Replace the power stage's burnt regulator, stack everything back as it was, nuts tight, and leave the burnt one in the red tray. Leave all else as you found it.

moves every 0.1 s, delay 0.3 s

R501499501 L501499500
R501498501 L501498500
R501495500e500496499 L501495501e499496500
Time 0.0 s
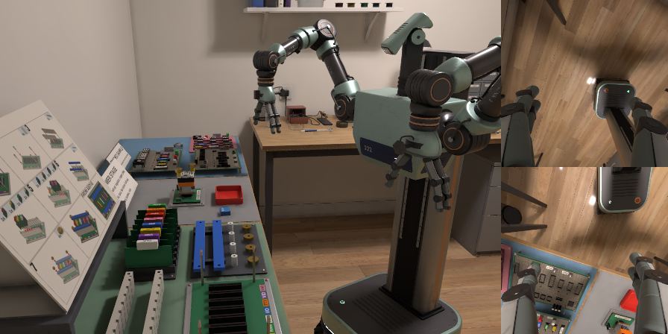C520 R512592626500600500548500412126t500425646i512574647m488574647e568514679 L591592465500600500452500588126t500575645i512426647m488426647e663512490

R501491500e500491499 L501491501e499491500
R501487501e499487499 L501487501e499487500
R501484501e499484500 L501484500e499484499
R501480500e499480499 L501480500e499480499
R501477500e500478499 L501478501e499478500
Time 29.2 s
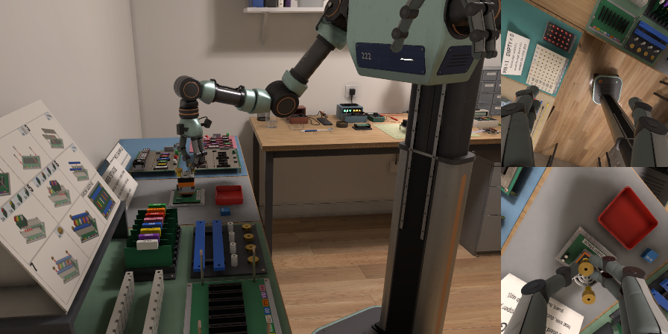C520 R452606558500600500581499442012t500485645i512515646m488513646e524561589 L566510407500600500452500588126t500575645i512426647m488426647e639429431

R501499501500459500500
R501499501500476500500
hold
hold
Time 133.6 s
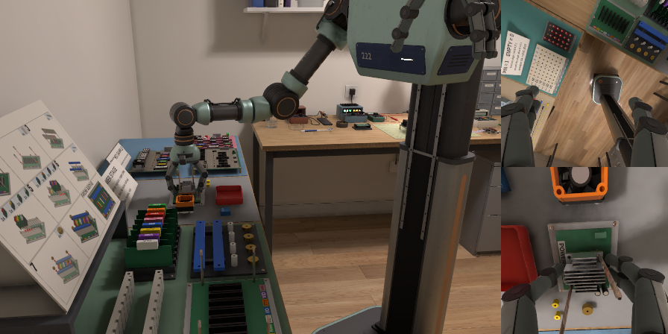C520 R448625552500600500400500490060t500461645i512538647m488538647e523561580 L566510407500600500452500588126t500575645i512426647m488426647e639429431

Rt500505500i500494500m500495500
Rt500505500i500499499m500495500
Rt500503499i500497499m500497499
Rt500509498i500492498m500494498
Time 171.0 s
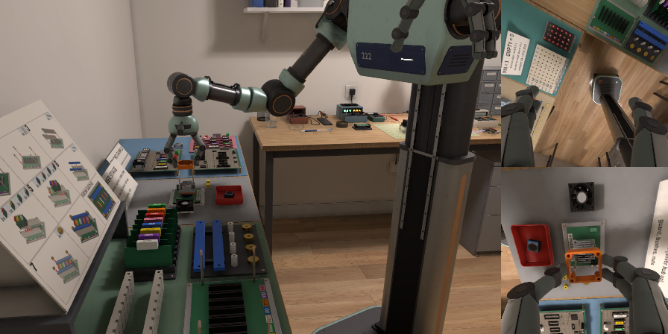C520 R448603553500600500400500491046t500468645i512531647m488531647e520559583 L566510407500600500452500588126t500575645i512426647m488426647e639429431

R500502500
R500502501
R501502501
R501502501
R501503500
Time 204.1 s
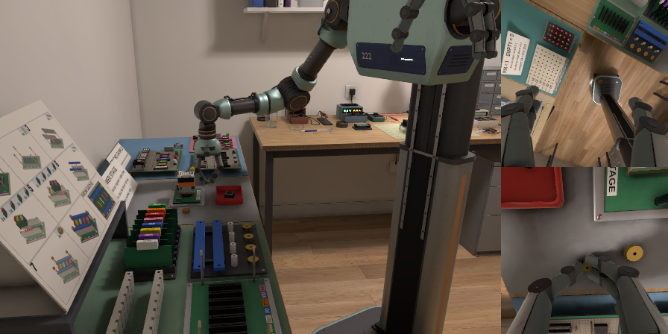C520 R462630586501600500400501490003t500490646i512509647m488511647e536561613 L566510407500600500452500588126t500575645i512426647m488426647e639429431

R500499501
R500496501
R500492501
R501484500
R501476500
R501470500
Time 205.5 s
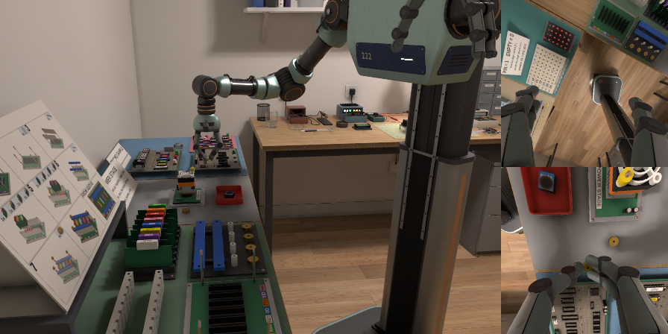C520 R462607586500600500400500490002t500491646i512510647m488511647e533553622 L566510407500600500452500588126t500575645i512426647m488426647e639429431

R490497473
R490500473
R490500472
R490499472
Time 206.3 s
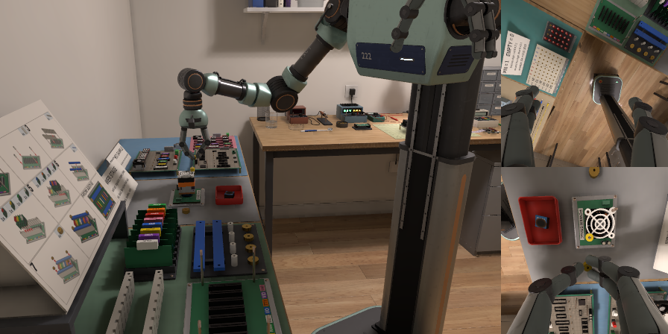C520 R453601567501600500400501490002t500491646i512510647m488511647e524559598 L566510407500600500452500588126t500575645i512426647m488426647e639429431

R490499474
R491499477
R493500481
R496503489
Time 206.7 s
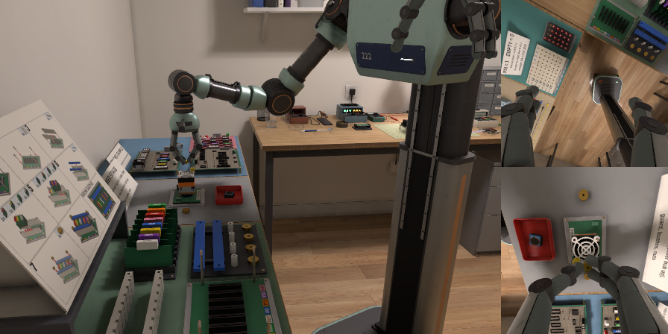C520 R448602555501600500400501490002t500491646i512510647m488511647e520559585 L566510407500600500452500588126t500575645i512426647m488426647e639429431

R499505497
hold
hold
hold
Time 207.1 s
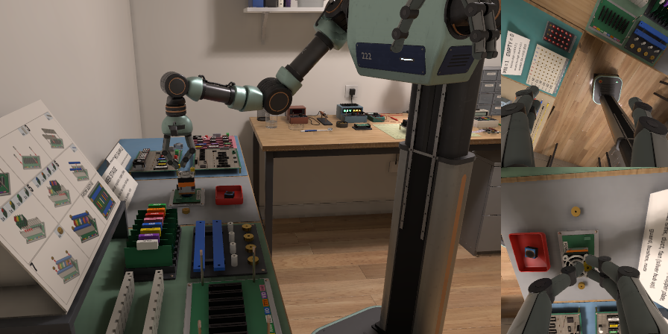C520 R444602547501600500400501490002t500491646i512510647m488511647e517556576 L566510407500600500452500588126t500575645i512426647m488426647e639429431

R501499500
hold
R501500500
R502502501
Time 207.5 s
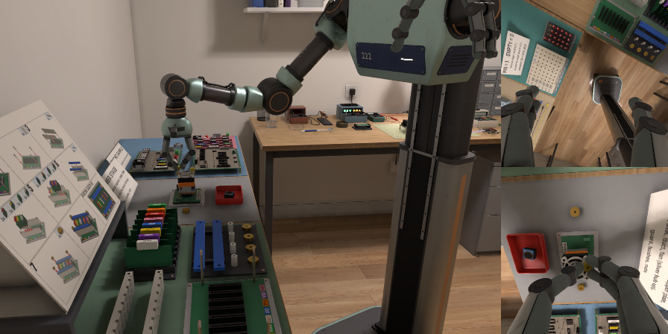C520 R444603547500600500400500490002t500491646i512510647m488511647e517557576 L566510407500600500452500588126t500575645i512426647m488426647e639429431

R502503501
R501504501
R501504501
R501504501
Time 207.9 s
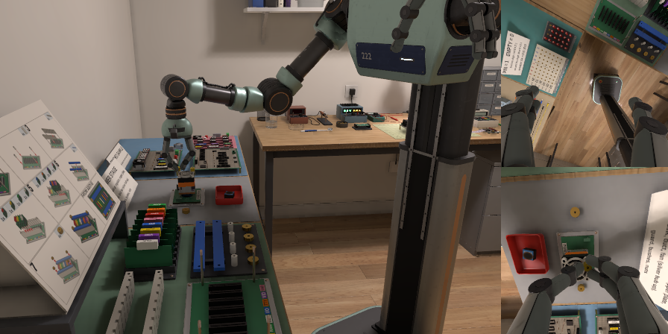C520 R444604547500600500400500490002t500491646i512510647m488511647e517557576 L566510407500600500452500588126t500575645i512426647m488426647e639429431

R501504501
R500504500
R501505500
R501504501
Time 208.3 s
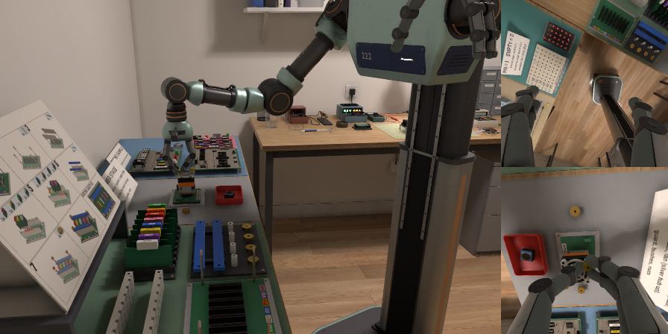C520 R445606547501600500400501490002t500491646i512510647m488511647e518557576 L566510407500600500452500588126t500575645i512426647m488426647e639429431

hold
hold
hold
hold
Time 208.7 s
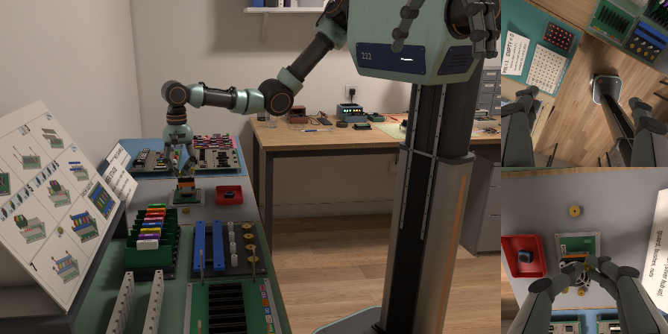C520 R445608547501600500400501490002t500491646i512509647m488511647e518557576 L566510407500600500452500588126t500575645i512426647m488426647e639429431

hold
hold
hold
hold
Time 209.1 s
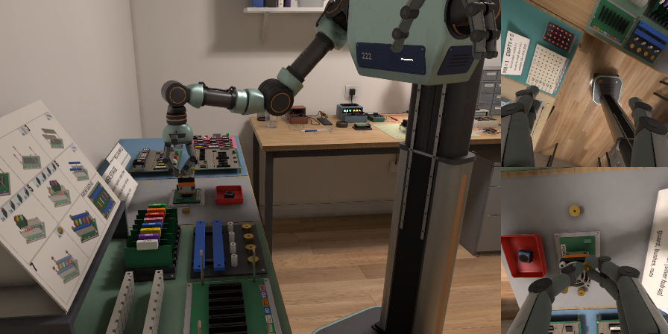C520 R445608547500600500400500490002t500491646i512510647m488511647e518557576 L566510407500600500452500588126t500575645i512426647m488426647e639429431

Rt500502499i500499500m500497499
R500498501t500501500m500499500
Rt500499500i500501500m500501500
R501496500t500497500i500503500m500503500
R501491500t500496500i500504500m500504500
R501485502t500493500i500507500m500507500
R501482510500497500500t500486500i500514500m500514500
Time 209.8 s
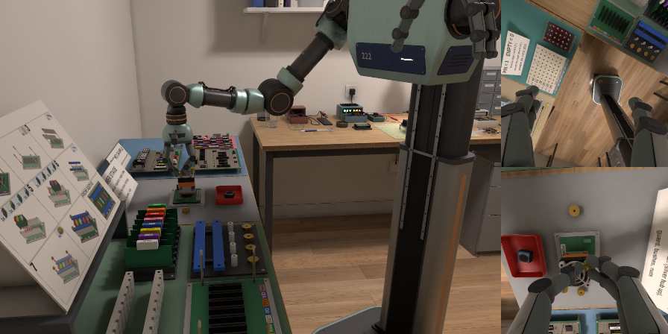C520 R444608547501600500400501490005t500489646i512510647m488512647e518557576 L566510407500600500452500588126t500575645i512426647m488426647e639429431

R501483520500493500500i500511500m500510500
R501490535500487500500
R501497546500483500500
R501502553500480500500
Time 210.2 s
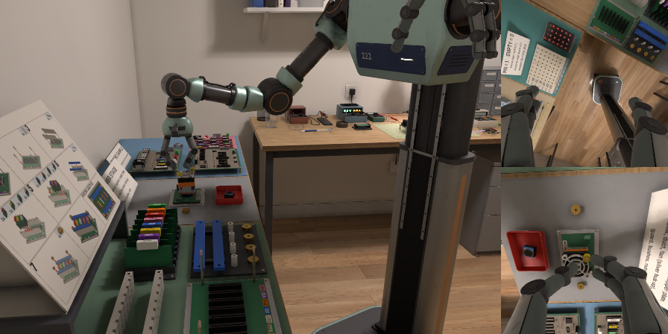C520 R445602549500600500401500488024t500479646i512520647m488521647e518557577 L566510407500600500452500588126t500575645i512426647m488426647e639429431

R500506552499479500500
R501518544500478500500
R501531533500477500500
R501541518500478500500
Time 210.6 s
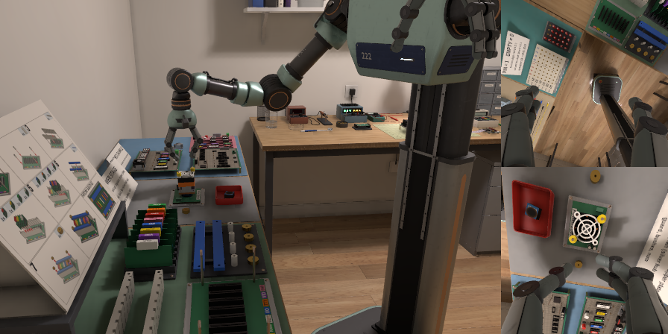C520 R445601568500600500407500463034t500474646i512524647m488525647e519556593 L566510407500600500452500588126t500575645i512426647m488426647e639429431

R501543506500481500500
R501534500500489500500
R501521499
R501509500500499501500
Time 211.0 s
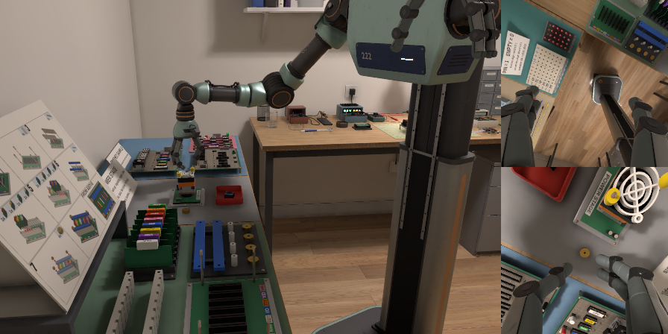C520 R446615580500600500423500436034t500474646i512525647m488525647e522556602 L566510407500600500452500588126t500575645i512426647m488426647e639429431

hold
R501499501
hold
Rt500506500i500495500m500495500
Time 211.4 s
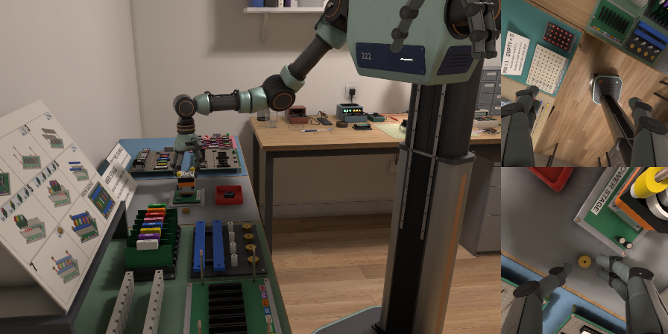C520 R446624579500600500428500431034t500474646i512525647m488525647e523558599 L566510407500600500452500588126t500575645i512426647m488426647e639429431

R501502500i500494500m500494500
R501505501t500506500i500494500m500494500
R501509501t500506499i500494499m500494499
R501511501t500506500i500494500m500494500
R501510500t500506500i500494500m500494500
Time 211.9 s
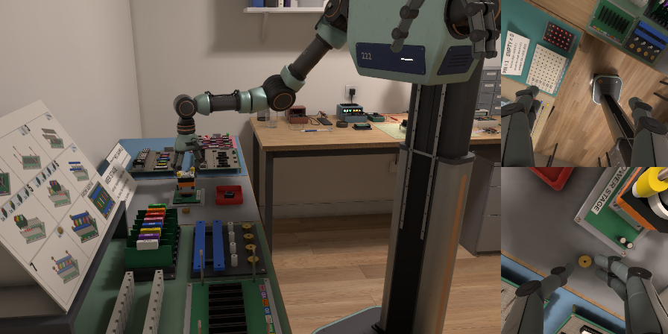C520 R446624580500600500428500431027t500478646i512521647m488522647e523558599 L566510407500600500452500588126t500575645i512426647m488426647e639429431

R501507500t500505500i500495500m500495500
R501504500t500501500i500500499
Rt500506498i500496499m500497499
Rt500510495i500493497m500494497
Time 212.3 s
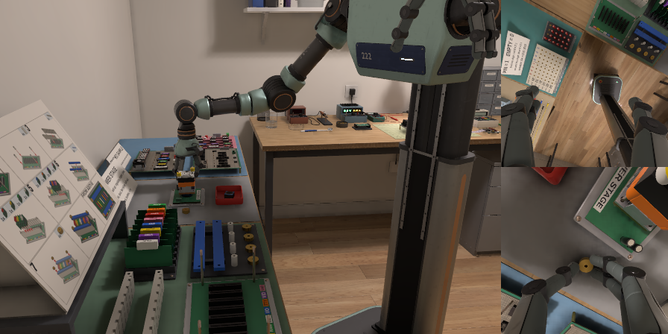C520 R446628580500600500428500431014t500484646i512515647m488515647e523558598 L566510407500600500452500588126t500575645i512426647m488426647e639429431

Rt500513494i500491497m500492497
R501500500500499500500
R501495500500494500500
R501488501500485500500m500492497
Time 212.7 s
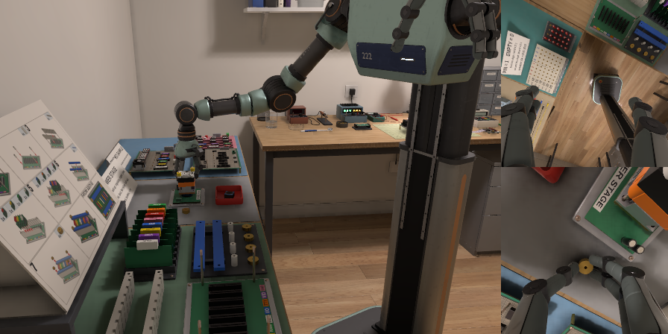C520 R446629580500600500428500431013t500484646i512515647m488514647e523558597 L566510407500600500452500588126t500575645i512426647m488426647e639429431

R501475501500472500500i500491497
R501465501500461500500
R501458501500453500500
R502457500500450500500
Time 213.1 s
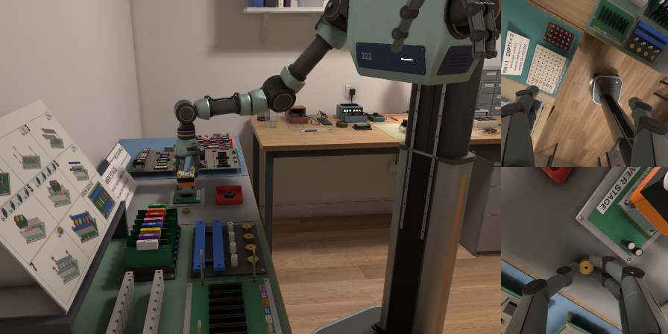C520 R446627580500600500435500424012t500485645i512515647m488514647e523558598 L566510407500600500452500588126t500575645i512426647m488426647e639429431

R501459496500448500500
R500465491500449500500
R499472483500448500500
R500481475500449500500
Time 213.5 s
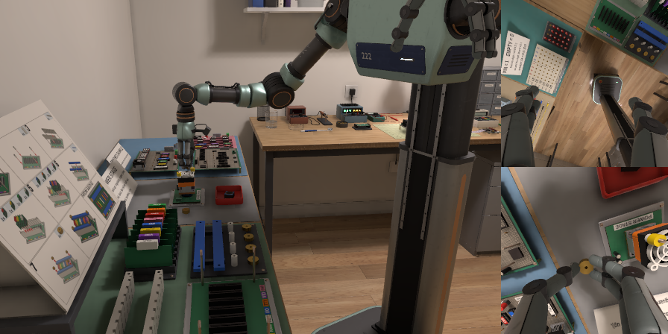C520 R446611580500600500493500400012t500485645i512515647m488514647e522556603 L566510407500600500452500588126t500575645i512426647m488426647e639429431

R500490467500448500500
R499496461500449500500
R499499458500449500500
R499499458500450500500
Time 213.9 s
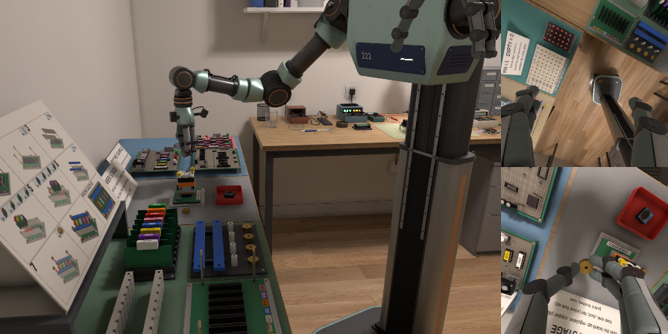C520 R445600573500600500562500422012t500485645i512515647m488514647e519555600 L566510407500600500452500588126t500575645i512426647m488426647e639429431

R500500461500453501500
R500501468500461501500
R500505481500475501500
R501509491500488500500t500509496i500492497m500493497
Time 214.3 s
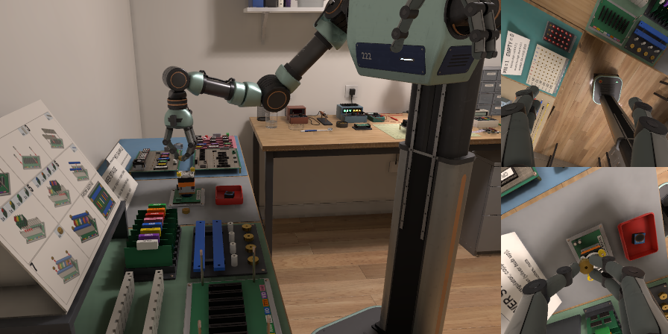C520 R444599556501600500599499483012t500485645i512515647m488514647e516556584 L566510407500600500452500588126t500575645i512426647m488426647e639429431

R501509498500496500500t500508498i500493498m500494498
R500506500
R500504501t500508497
R501503501
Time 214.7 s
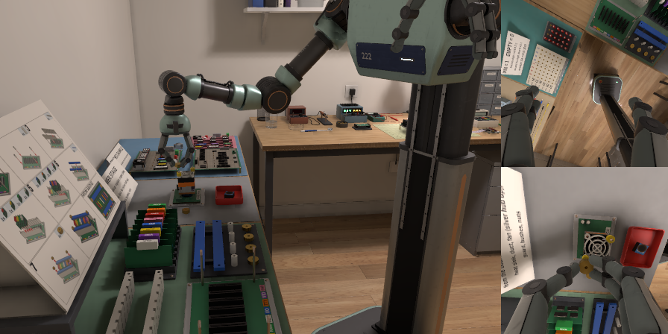C520 R443602547500600500597499523012t500485645i512515647m488514647e516556576 L566510407500600500452500588126t500575645i512426647m488426647e639429431

hold
hold
hold
R501499501499502500500
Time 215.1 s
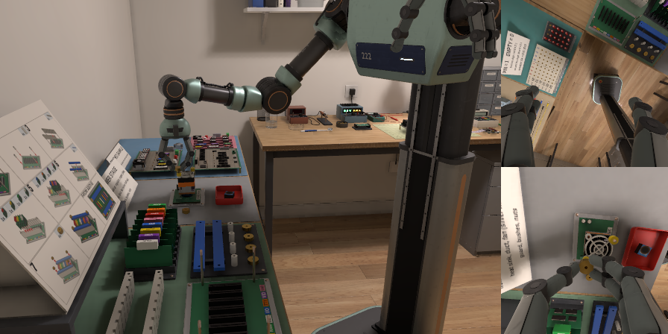C520 R443604547500600500597500524012t500485646i512515647m488514647e516556575 L566510407500600500452500588126t500575645i512426647m488426647e639429431

R501499501499510500500
R501499501500520500500
R501500501500530500500
R501501501500536500500
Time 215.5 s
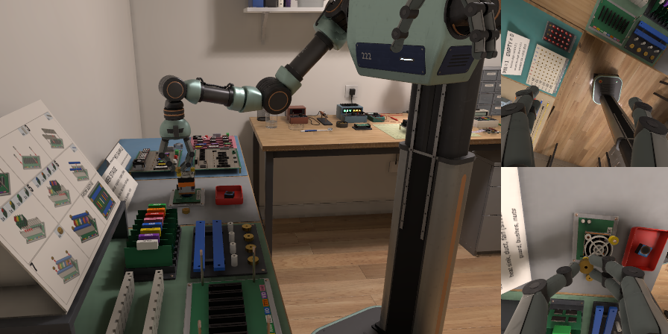C520 R443604547500600500597500523013t500485646i512515647m488514647e517556575 L566510407500600500452500588126t500575645i512426647m488426647e639429431

R501501501500540500500t500509496i500493497
R501501501500542500500t500510496i500492497m500493497
R501501501500542500500t500511496m500492497
R501501501500542500500t500512495i500491497
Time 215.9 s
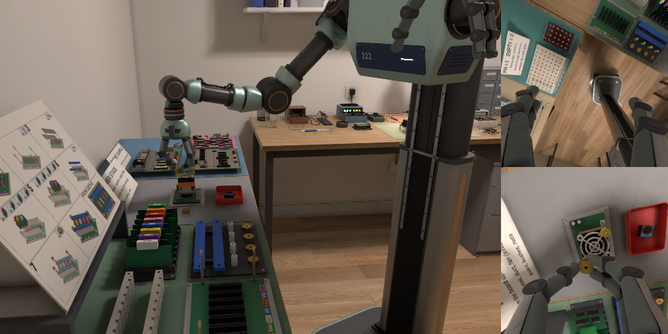C520 R443605547500600500599500484013t500485646i512514647m488514647e517556576 L566510407500600500452500588126t500575645i512426647m488426647e639429431

R501501501500541500500
R501500501500541500500
R501500500500541500500
R501501500500541500500
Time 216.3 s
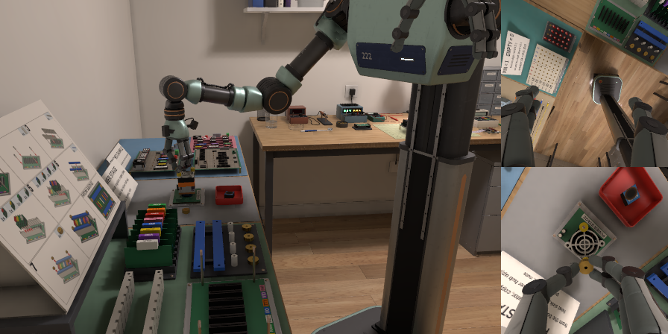C520 R443605547500600500572500431012t500485646i512514646m488514646e517556576 L566510407500600500452500588126t500575645i512426647m488426647e639429431

R501501500500542500500
R501500500500542500500
R501500500500542500500
R501501500500540500500
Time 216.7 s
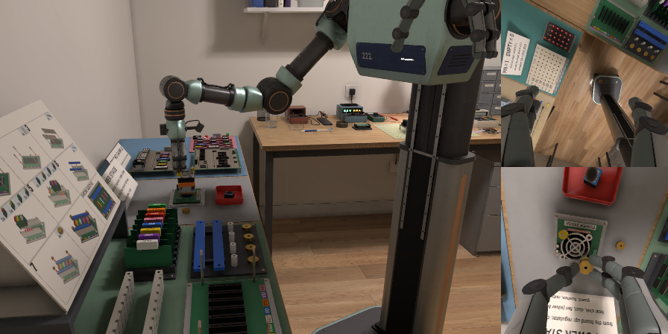C520 R443605547500600500522500402012t500485645i512514646m488514646e517556576 L566510407500600500452500588126t500575645i512426647m488426647e639429431

R501501500500541500500
R501500500500541500500
R501500500500542500500
R501501500500542500500
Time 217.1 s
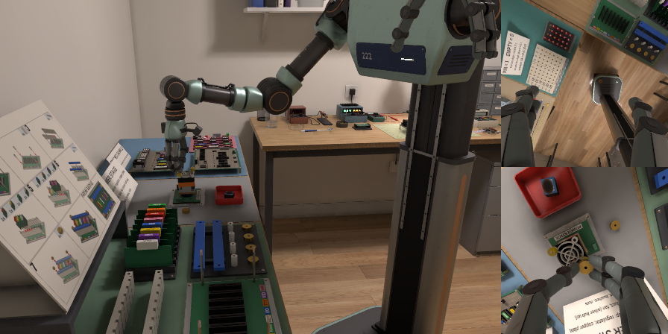C520 R444605547500600500463500407012t500485645i512514646m488514646e517556576 L566510407500600500452500588126t500575645i512426647m488426647e639429431

R501501500500542500500
R501500500500541500500
R500500500500542500500
R500501500500541500500
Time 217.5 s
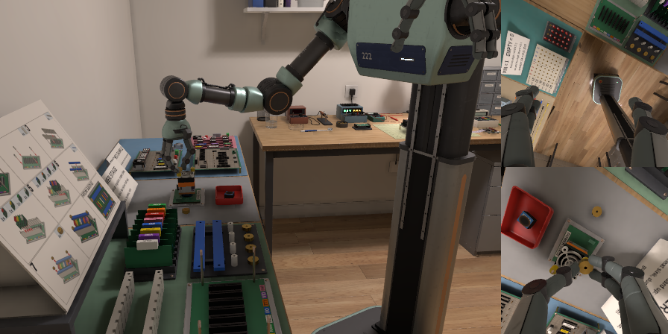C520 R444605547500600500417500444012t500485645i512514646m488514646e517556576 L566510407500600500452500588126t500575645i512426647m488426647e639429431

R500500500500542500500
R500500500500542500500
R500500500500541500500
R500500500500541500500
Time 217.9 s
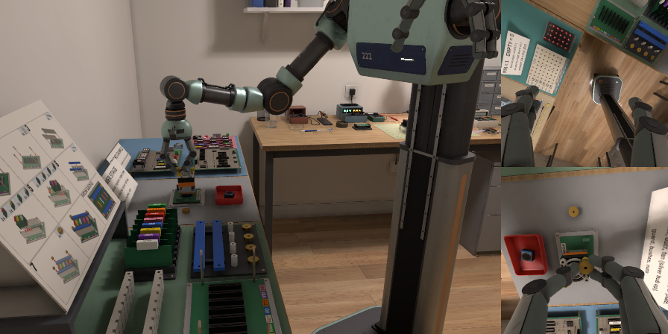C520 R444605547500600500400500499012t500485645i512514646m488514646e517556576 L566510407500600500452500588126t500575645i512426647m488426647e639429431

R500500500500541500500
R500500500500541500500
R500500500500541500500
R500500500500541500500
